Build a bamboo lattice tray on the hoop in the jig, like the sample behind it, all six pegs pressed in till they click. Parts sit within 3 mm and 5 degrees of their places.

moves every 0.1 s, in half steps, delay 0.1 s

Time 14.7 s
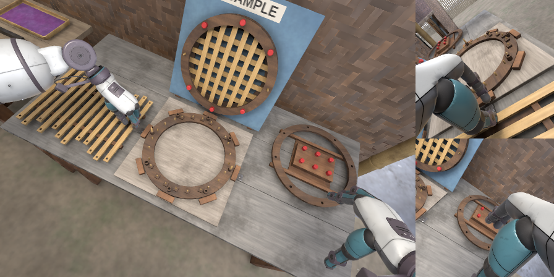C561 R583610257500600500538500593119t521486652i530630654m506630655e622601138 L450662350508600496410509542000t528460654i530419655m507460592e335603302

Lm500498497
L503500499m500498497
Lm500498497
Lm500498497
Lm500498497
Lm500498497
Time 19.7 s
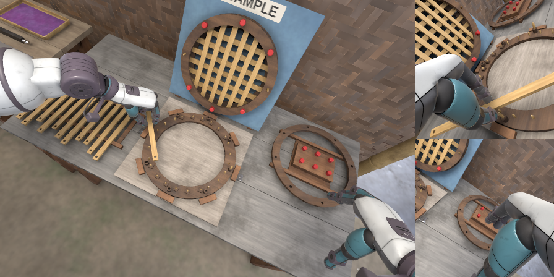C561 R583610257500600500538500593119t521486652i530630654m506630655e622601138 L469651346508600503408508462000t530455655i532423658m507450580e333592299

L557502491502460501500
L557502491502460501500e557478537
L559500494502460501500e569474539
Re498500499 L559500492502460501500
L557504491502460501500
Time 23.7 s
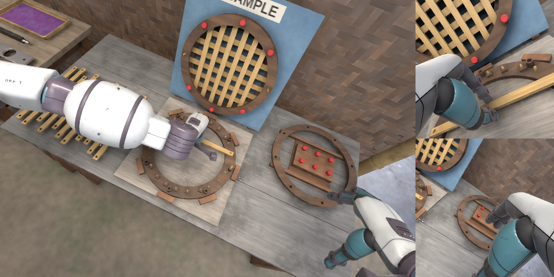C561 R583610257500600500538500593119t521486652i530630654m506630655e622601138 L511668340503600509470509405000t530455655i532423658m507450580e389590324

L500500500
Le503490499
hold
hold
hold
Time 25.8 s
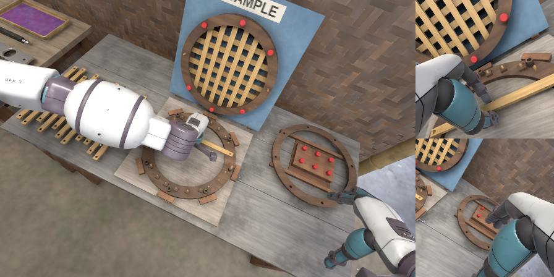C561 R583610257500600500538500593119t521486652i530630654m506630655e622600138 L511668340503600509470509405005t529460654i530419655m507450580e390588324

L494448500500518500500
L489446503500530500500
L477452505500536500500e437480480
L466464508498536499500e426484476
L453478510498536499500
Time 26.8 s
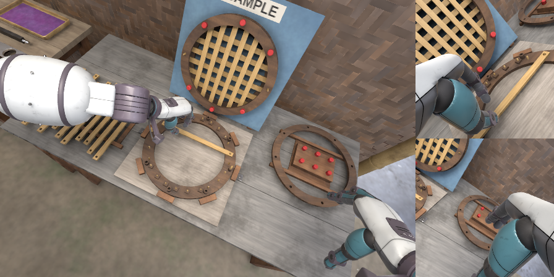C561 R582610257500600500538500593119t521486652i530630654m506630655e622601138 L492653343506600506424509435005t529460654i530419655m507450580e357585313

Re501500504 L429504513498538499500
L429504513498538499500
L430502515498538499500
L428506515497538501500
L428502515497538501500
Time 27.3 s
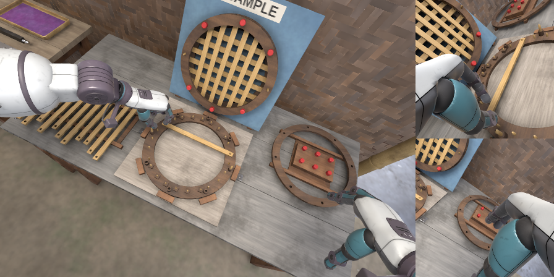C561 R583610257500600500538500593119t521486652i530630654m506630655e622601138 L475653346508600504407509464005t529460654i530419655m507450580e339589303

L429502513498538499500
L431504513498538499500
L431504513497538501500
L433506512497538501500e485516489
L438508511497538501500e492512493
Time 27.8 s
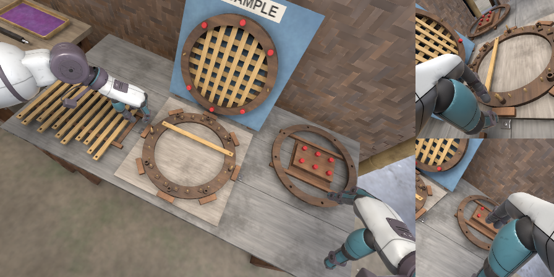C561 R582610257500600500538500593119t521486652i530630654m506630655e622601138 L457653350509600502400509497005t529460654i530419655m507450580e329597297

L444514511497538501500e498512499
L451518509497538501500
L460528508497536501500
L467538506497534503500
L480540504499528504500
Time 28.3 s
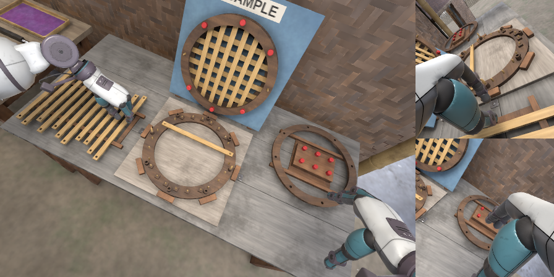C561 R583610257500600500538500593119t521486652i530630654m506630655e622601138 L444658352510600498405510529005t529460654i530419655m507450580e328601296

L491532503499520502500
L496520501499510502500
L498508499499504502500
hold
hold
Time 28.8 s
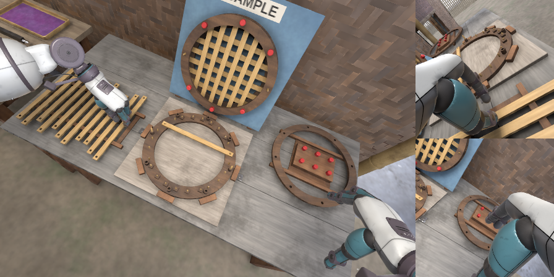C561 R583610257500600500538500593119t521486652i530630654m506630655e622601138 L442663353508600497409509541005t529460654i530419655m507450580e330603298

L499510502
L499522502e503502503
L499528502e503504503
L500526500e500502500
L508516496
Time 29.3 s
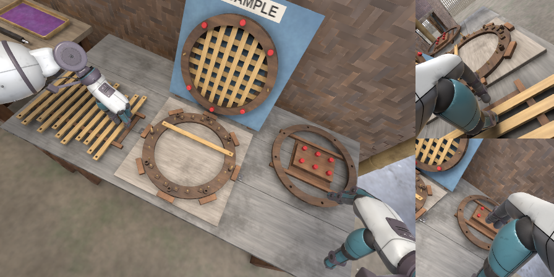C561 R583610257500600500538500593119t521486652i530630654m506630655e622601138 L442667353508600497409508541005t529460654i530419655m507450580e331604299

L515508492
L512504495
L502508501
L495512503
L496514501
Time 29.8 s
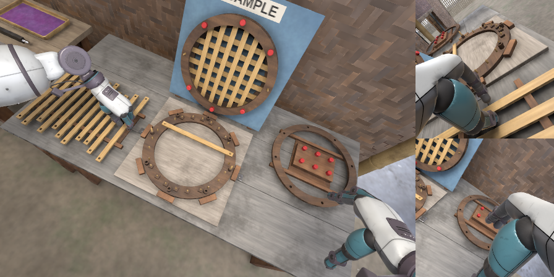C561 R583610257500600500538500593119t521486652i530630654m506630655e622601138 L443670352508600497409508541005t529460654i530419655m507450580e332604299

hold
hold
hold
L500500500t500494500i500506500
hold
Li500506500
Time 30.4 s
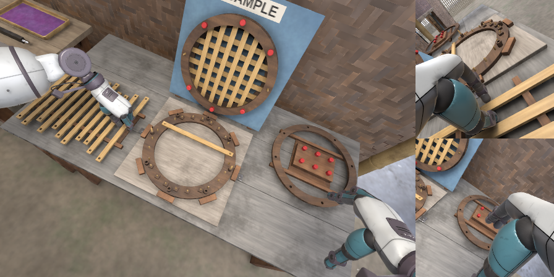C561 R583610257500600500538500593119t521486652i530630654m506630655e622601138 L443671352508600497409508541003t529459654i530421655m507450580e332605299

Lt500494499i501506500
Lt500490498
Lt500486496
Lt501486496
Lt502488496i499507499
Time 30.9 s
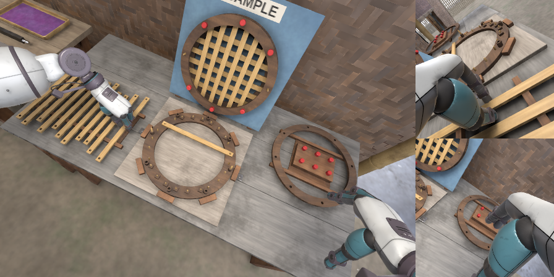C561 R583610257500600500538500593119t521486652i530630654m506630655e622601138 L443671352508600497409508541000t529455654i531422657m507450580e332605299

hold
hold
L500482500500498500500
L500462500500494500500
L502448501500484500500
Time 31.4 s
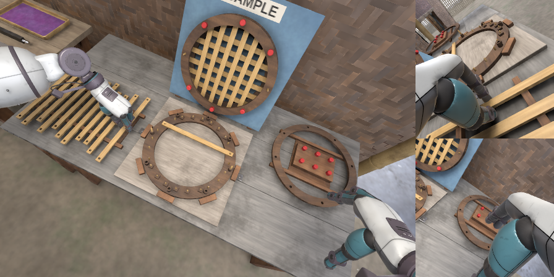C561 R583610257500600500538500593119t521486652i530630654m506630655e622601138 L443670352508600497409508541000t529452653i531420658m507450580e331605299

L505448497500472500500e476478478
L509450497500464500500
L514456494500460500500
L521464492501460498500
L528470490501460498500
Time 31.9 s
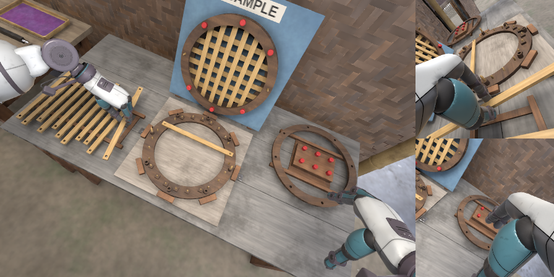C561 R583610257500600500538500593119t521486652i530630654m506630655e622601138 L445658352508600498402508517000t529452653i531420658m507450580e326600294

L535478488501460498500
L545484485501460498500e499482497
L550492482500460500500e506478502
L554496482500460500500e515476511
L557502480501460498500e519480514
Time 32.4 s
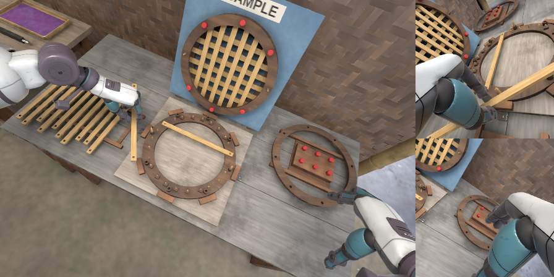C561 R583610257500600500538500593119t521486652i530630654m506630655e622600138 L454652349508600501402508481000t529452653i531420658m507450580e325596293

L558500483503462499500
L557500480503462499500
L557500480502460501500
L559500481502460501500
L561500482502460501500
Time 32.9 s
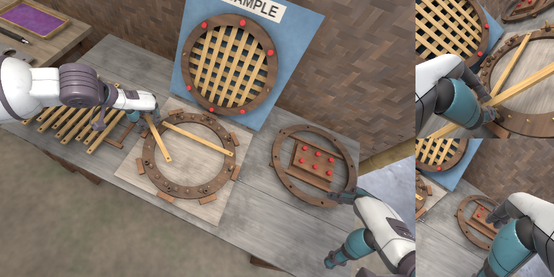C561 R582610257500600500538500593119t521486652i530630654m506630655e622601138 L469652344508600504415508448000t529452653i531420658m507450580e332591298

L558502483500460500500e564476542
L558502483500460500500
L559500481502460501500
L559500481502460501500
L559500481502460501500
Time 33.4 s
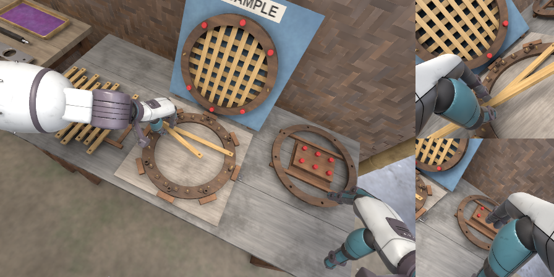C561 R583610257500600500538500593119t521486652i530630654m506630655e622601139 L484652339506600506439508422000t529452653i531419658m507450580e349586309

L561502482502462501500e604474542
L570504478501472503500e607472539
L578508474499482502500e609486535
L566520477e584502527
L545526485e560508517
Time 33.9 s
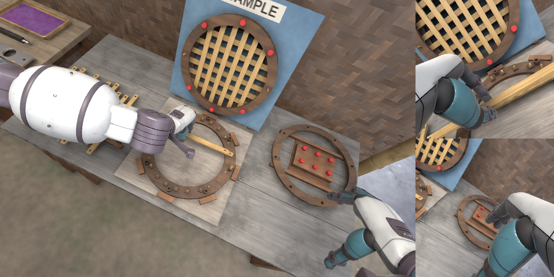C561 R583610257500600500538500593119t521486652i530630654m506630655e622601138 L500653334504600507463508408000t529452653i531419658m507450580e375581319

L518520495
L505508497
hold
hold
L499500496504504501500
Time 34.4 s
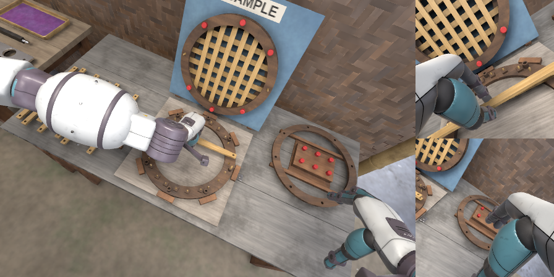C561 R582610257500600500538500593119t521486652i530630654m506630655e622601138 L506657332504600507464508407000t529452653i531419658m507450580e382583321

L498500493506508502500
L498506493504508501500
L499514497
L500526500
L499532502e503512503
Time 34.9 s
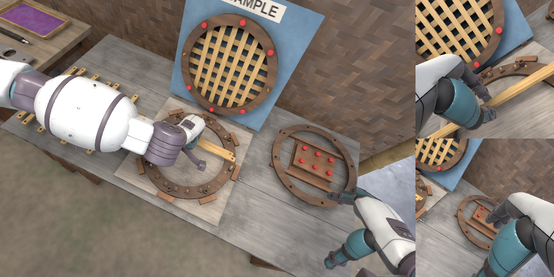C561 R582610257500600500538500593119t521486652i530630654m506630655e622601138 L506658331504599510459510409000t529452653i531419658m507450580e382583321

L500530500
L500526500
L500524500
L500522500
L500516500
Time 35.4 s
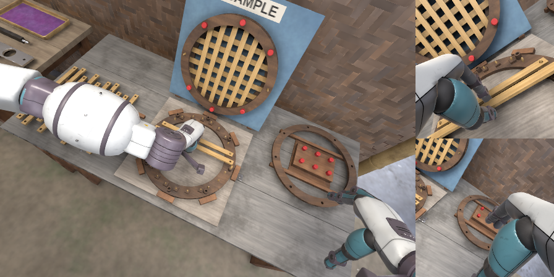C561 R583610257500600500538500593119t521486652i530630654m506630655e622601138 L506666331503599510459510409000t529452653i531419658m507450580e383587322

L500512500
hold
hold
hold
Lt504510501i498494500
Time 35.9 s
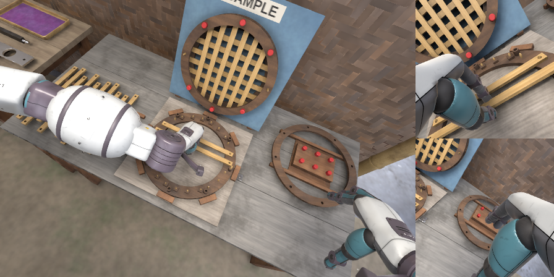C561 R583610257500600500538500593119t521486652i530630654m506630655e622601138 L506668331504599510459510409000t529452653i531419658m507450580e383589322

Lt506509500i497494500
Lt508508499i497494500
Lt500506500i499494500
Lt496502501i502494500
Lt495500501i504494500
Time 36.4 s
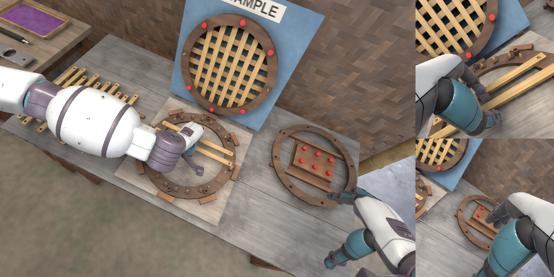C561 R583610257500600500538500593119t521486652i530630654m506630655e622601138 L506668331504599510459510409010t535462653i528414658m507450580e383589322

Lt497498500i504495499
Li504496500
Li502498499
hold
Li501498500
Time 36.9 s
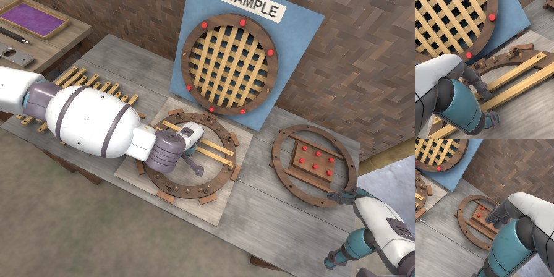C561 R583610257500600500538500593119t521486652i530630654m506630655e622601138 L506668331504599510460510409009t531461654i533412656m507450580e383589322

Li501498500
L500496500i502498500
L500478500500502500500
L500458500500508500500e486472491
L493444502500518500500t499499500e465466485
L484442505500530500500e444472478
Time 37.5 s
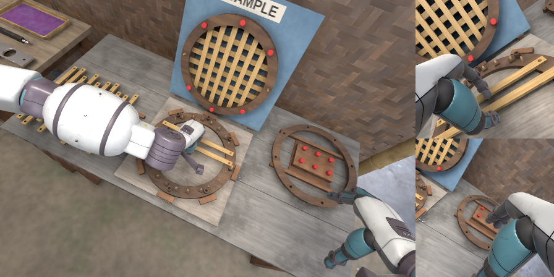C561 R583610257500600500538500593119t521486652i530630654m506630655e622601138 L506664331504599510457510410010t531461654i535411656m507450580e381586322

L469452511500536500500t498499500e421484472
L455464517498538499500e410496467
L441480521498538499500e399506461
L429492524498538499500e396514456
L422500526498538499500e398522452
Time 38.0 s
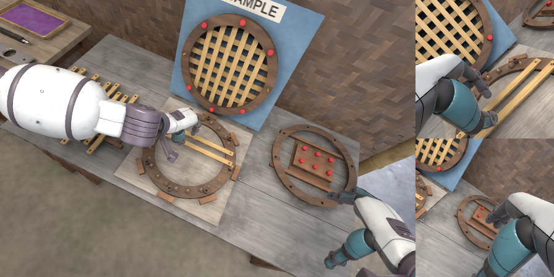C561 R583610257500600500538500593119t521486652i530630654m506630655e622601138 L498653334506599509433510427009t529460654i535410656m507450580e362583315

L421500529498540499500e405520450
L419504529498540499500e415516450
L421502529498538499500e425520453
L422502527498538499500e434524456
Re499498502 L422502527498538499500
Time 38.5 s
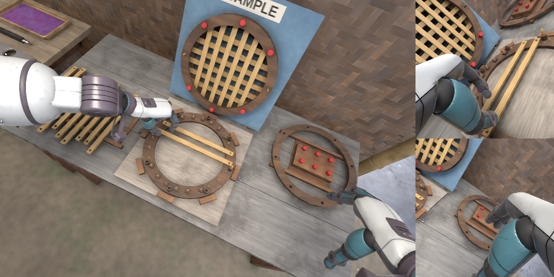C561 R583610257500600500538500593119t521486652i530630654m506630655e622601138 L478653341508599506412510454009t529460654i535410656m507450580e339587303

L422504527497538501500
L421500529497538501500
L420506527497538501500
L422504527497538501500
L424504528497538501500
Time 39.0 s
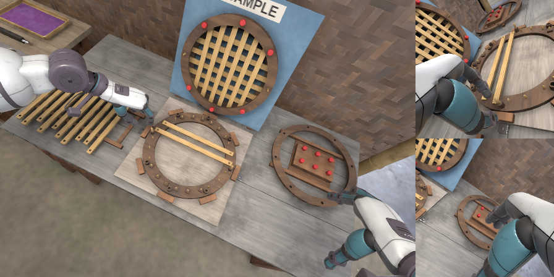C561 R583610257500600500538500593119t521486652i530630654m506630655e622601138 L458653348510600503401510486009t529460654i535410656m507450580e327594294

L426506527497540501500
L431510524497540503500e499510502
L441518521497538503500e510506509
L452526518497538501500e514510515
L460538514497536501500e517512518
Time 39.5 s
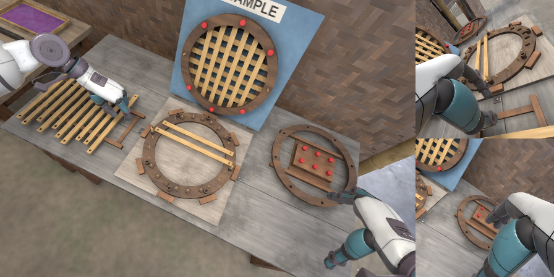C561 R582610257500600500538500593119t521486652i530630654m506630655e622601138 L440655354510600499402509520009t529460654i535410656m507450580e325599293

L474542509497528503500e519510519
L488536505499520504500e516508516
L496522501499512502500e513506513
Le506502506
hold
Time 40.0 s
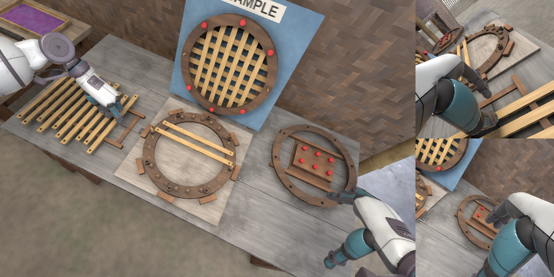C561 R583610257500600500538500593119t521486652i530630654m506630655e622601138 L434664356509600497409509541009t529460654i535410656m507450580e328602296

hold
hold
hold
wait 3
L499502502i496509499
hold
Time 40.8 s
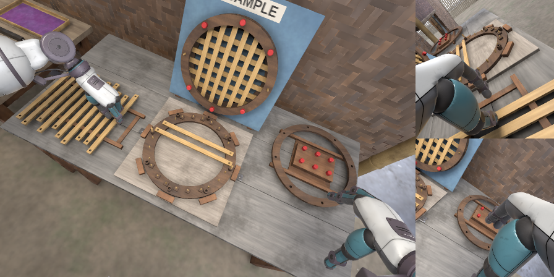C561 R583610257500600500538500593119t521486652i530630654m506630655e622601138 L434663356508600496409509541009t529460654i535411656m507450580e329602296

L500500500i496509499
hold
hold
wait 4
L500510500
L500522500
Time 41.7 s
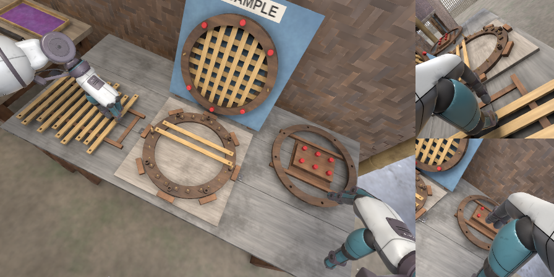C561 R583610257500600500538500593119t521486652i530630654m506630655e622601138 L434663356508600496409509541004t529460654i530421655m507450580e329602296

L498528499
L500526500
L508516496
L516506495
L512504495
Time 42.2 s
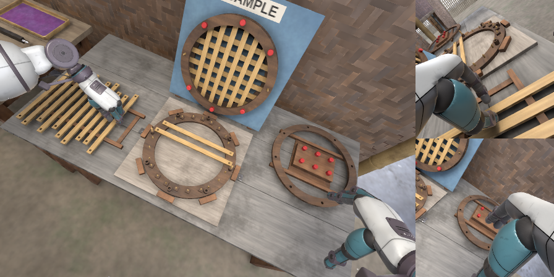C561 R582610257500600500538500593119t521486652i530630654m506630655e622601138 L434669356508600496409509541004t529460654i530421655m507450580e329604297

L503508499
L496512501
L496512501
L497508501
hold
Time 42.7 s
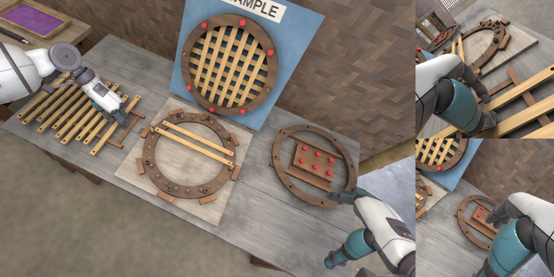C561 R582610257500600500538500593119t521486652i530630654m506630655e622601138 L435671356508600496409509541004t529460654i530421655m507450580e329604297

hold
hold
Lt500494500i500506500
hold
Lt500494500i500506500
Lt499491499i501506500
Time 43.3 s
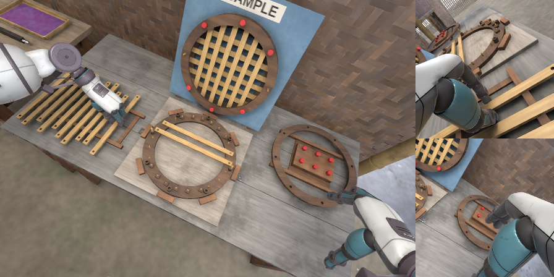C561 R583610257500600500538500593119t521486652i530630654m506630655e622601138 L435671356508600496409509541000t529457654i530423656m507450580e329605297

L500502500t499487497
Lt500483496
Lt502486496i500508499
Lt502489496
Lt502494498
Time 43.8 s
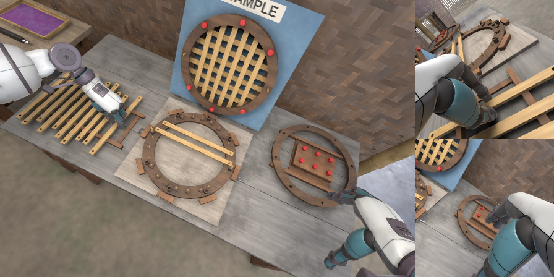C561 R583610257500600500538500593119t521486652i530630654m506630655e622601138 L435671356508600496409509541000t528452654i532420658m507450580e329605297

hold
hold
hold
L500482500e499484497
L500462500500494500500e496480494
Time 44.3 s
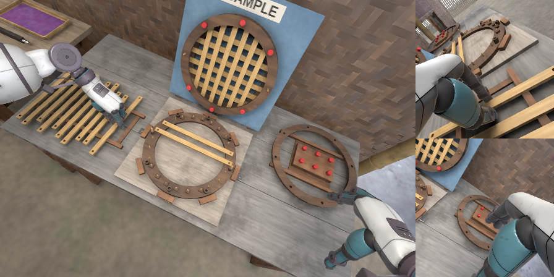C561 R583610257500600500538500593119t521486652i530630654m506630655e622601138 L436671356508600496409509541000t529454654i532421658m507450580e329605297

L503444499500482500500
L504444495500470500500
L511444493500464500500
L519452487500460500500
L529464482500460500500
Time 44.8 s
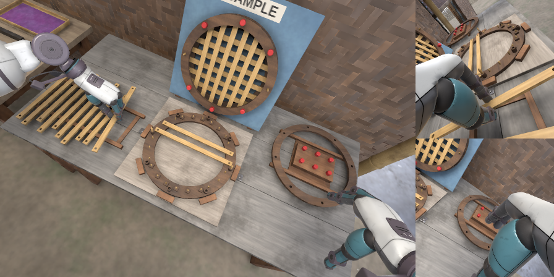C561 R582610257500600500538500593119t521486652i530630654m506630655e622600138 L437658355509600498402509520000t529454654i532422658m507450580e325600293

L535474476501460498500
Re498500499 L543484470501460498500e485486482
L551492466501460498500
L556494463501460498500
L558498462501460498500
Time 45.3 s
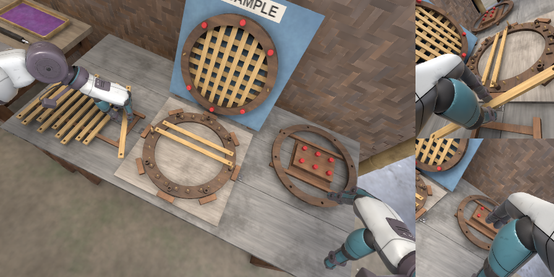C561 R583610257500600500538500593119t521486652i530630654m506630655e622600138 L448653348509600501402509484000t529454654i532422658m507450580e321597289

L559500460503460499500
L559502460503460499500e519476514
Re502504501 L561502461500460500500
L561500461500460500500e540478534
L561498461502462501500e546484540
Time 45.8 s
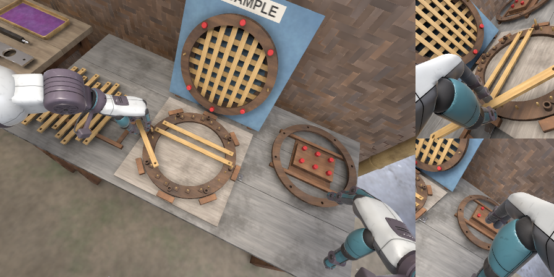C561 R583610257500600500538500593119t521486652i530630654m506630655e622601138 L463653338508600503414509450000t529454654i532422658m507450580e325592292

L559504460500460500500e555482545
L560500463501460498500
L560500463503460499500
L560500463502460501500
L561500461500460500500e599468557
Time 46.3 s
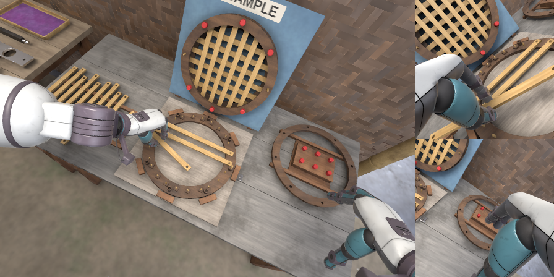C561 R583610257500600500538500593119t521486652i530630654m506630655e622601138 L478653328507600507436510424000t529454654i532422658m507450580e340587303

L561500461500462500500
L564504458501466503500
L569522455501478503500e623486550
L569538455499490502500e611498542
L547550471e575510528
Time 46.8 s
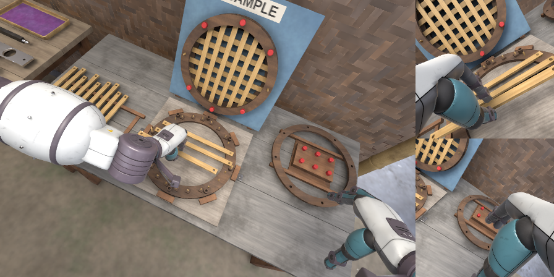C561 R583610257500600500538500593119t521486652i530630654m506630655e622601138 L494655317505600508459510409000t529454654i532422658m507450580e367581316

L521548486
L503534497
L498512499
hold
hold
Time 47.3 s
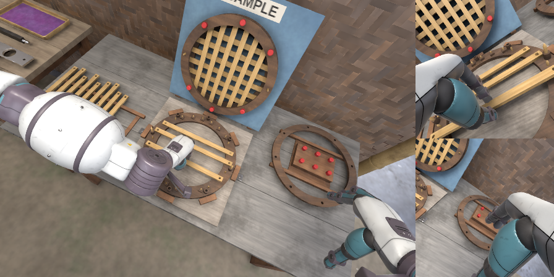C561 R582610257500600500538500593119t521486652i530630654m506630655e622601138 L498663315505600508460509409000t529454654i532422658m507450580e378584320

hold
hold
L501502498501498503500
L503506499503496505500
L504512499
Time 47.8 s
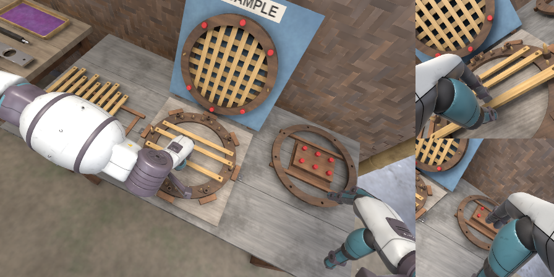C561 R582610257500600500538500593119t521486652i530630654m506630655e622601138 L498663314504600508460509409000t529454654i532422658m507450580e379584321

L503516499
L500518500
L498518499
L498516499
L500512500
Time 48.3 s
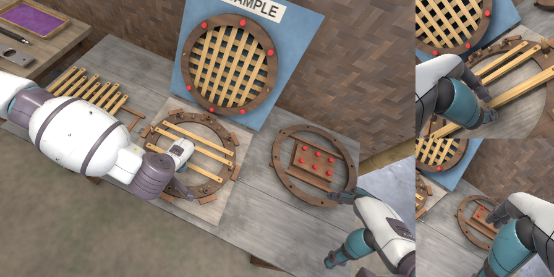C561 R582610257500600500538500593119t521486652i530630654m506630655e622601138 L499668314502600509461509408000t529454654i532422658m507450580e381586322

hold
hold
hold
Lt503510500i497494500
Lt506509500
